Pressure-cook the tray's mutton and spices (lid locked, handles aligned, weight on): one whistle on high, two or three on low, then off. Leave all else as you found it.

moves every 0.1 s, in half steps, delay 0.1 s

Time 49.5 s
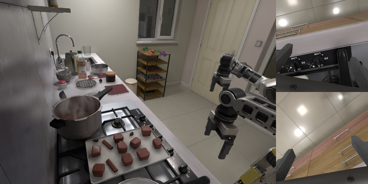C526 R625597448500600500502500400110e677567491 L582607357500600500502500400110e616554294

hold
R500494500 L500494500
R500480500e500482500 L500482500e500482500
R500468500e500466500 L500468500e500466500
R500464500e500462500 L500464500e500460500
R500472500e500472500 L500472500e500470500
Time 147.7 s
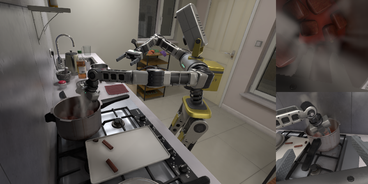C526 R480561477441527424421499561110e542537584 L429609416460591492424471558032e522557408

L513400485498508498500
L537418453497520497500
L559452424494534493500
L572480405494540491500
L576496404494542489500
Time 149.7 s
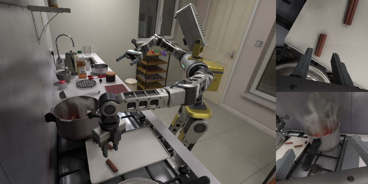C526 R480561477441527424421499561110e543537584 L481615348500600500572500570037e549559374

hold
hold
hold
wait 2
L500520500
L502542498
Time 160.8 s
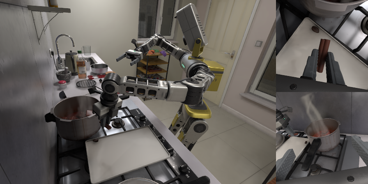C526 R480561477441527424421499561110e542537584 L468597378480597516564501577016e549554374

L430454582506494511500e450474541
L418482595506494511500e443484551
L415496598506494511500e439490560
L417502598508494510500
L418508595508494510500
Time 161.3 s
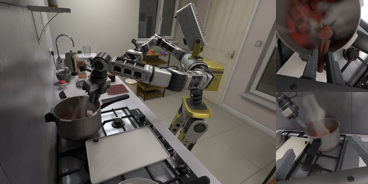C526 R480561477441527424421500561110e543537584 L449589402471593521560501580016e534550390

L423518590506494511500
L442542565504496507500
L465568538503498503500
L484584514
L497588503500500502500
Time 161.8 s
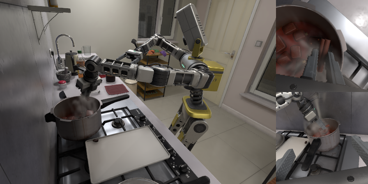C526 R480561477441527424421499561110e543537584 L434600421465590524557500582016e525557402

L500574498
L500556500500500502516
L500530500
L502510500
hold
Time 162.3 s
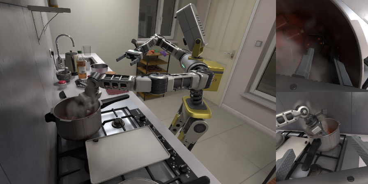C526 R480561477441527424421499561110e543537584 L434615421464590524557501582032e525563400

hold
hold
hold
L500480500
L500456500
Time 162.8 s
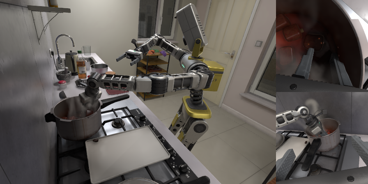C526 R480561477441527424421499561110e543537584 L434615421464590524557501582032e526562400

L500424500
L503402495500498498500
L517402472501496496500
L531418446503492493500
L544454421504488491500
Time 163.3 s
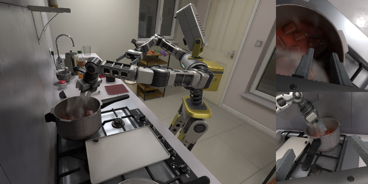C526 R480561477441527424421500561110e543537584 L436592417465591524555499584032e527552399

L554486407506486489500
L558500398505484487500
L558502398505484487500
L558502400505484487500
L557508404506484489500
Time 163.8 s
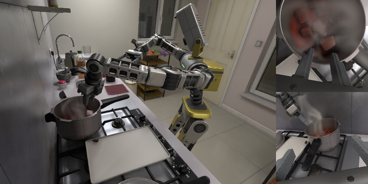C526 R480561477441527424421500561110e543537584 L450589390472593524542490590032e537551386

L546538421506484489500
L533572444505486487500
L512596481504488489500
L496602509503490493500e499532496
L491582516501494496500
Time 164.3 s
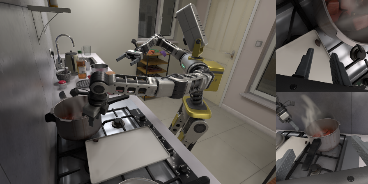C526 R480561477441527424421499561110e543537584 L459602375478594525529482594032e540557381

L495552513
L497526507500498498500
hold
L500500500
hold
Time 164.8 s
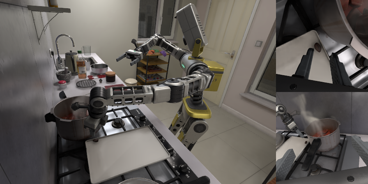C526 R480561477441527424421499561110e542537584 L458615378480595525525481595032e539561382

L500500500500500500497
L500506502500494500496
L500516502500486500500
L498528502500480500500
L499536504500476500500
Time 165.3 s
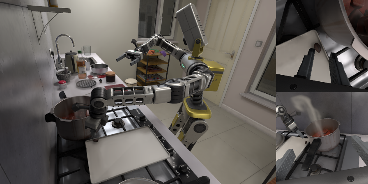C526 R480561477441527424421499561110e542537584 L458618378478595523518481596028e540562380

L497542505500482500500
L497546503500490500500
L497544503
L498534502500500500497
L498518502500500502496
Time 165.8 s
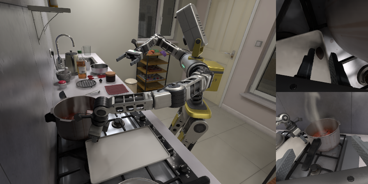C526 R480561477441527424421499561110e543537584 L457628379476595520507481598028e541566380

hold
L500500500500500500497
hold
L500500500500500500497
hold
